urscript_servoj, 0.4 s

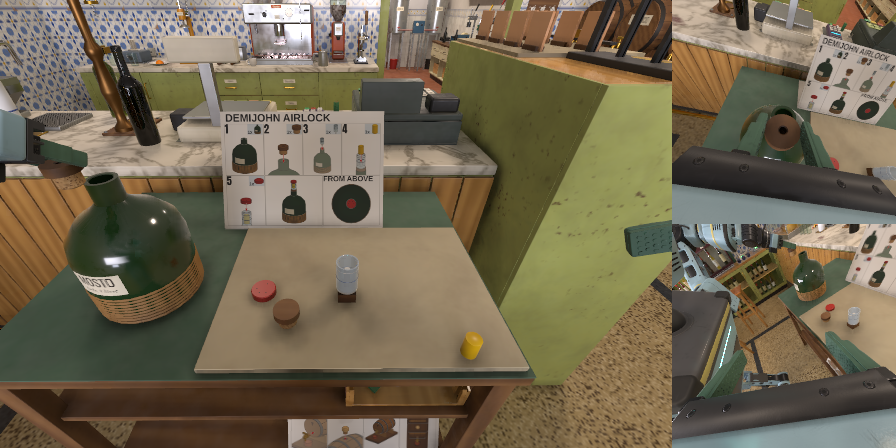R joints 87 38 -9 124 -61 89 2, 372 -146 359, -4 90 -43, 98 -4 -19, 110. L joints 44 140 -21 124 79 -22 -114, 491 499 311, 78 20 -59, 26 -97 1, 46. Torso joints 363. Head 15 36. Camera 214 23 481, 78 21 -59, 26 -97 0
servoj([1.5201, 0.6718, -0.1507, 2.1598, -1.0705, 1.5598, 0.0395]) # right
rq_move(0) # right
servoj([0.7685, 2.4429, -0.3712, 2.1577, 1.3718, -0.3908, -1.9891]) # left
rq_move(149) # left
set_torso([0.363])
set_head([0.2626, 0.6256])

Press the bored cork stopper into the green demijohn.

servoj([1.5209, 0.6723, -0.1497, 2.1599, -1.0693, 1.5600, 0.0400]) # right
servoj([0.6284, 2.2883, -0.2028, 2.0158, 1.3619, -0.5078, -2.0541]) # left
rq_move(172) # left
set_head([0.2643, 0.6273])
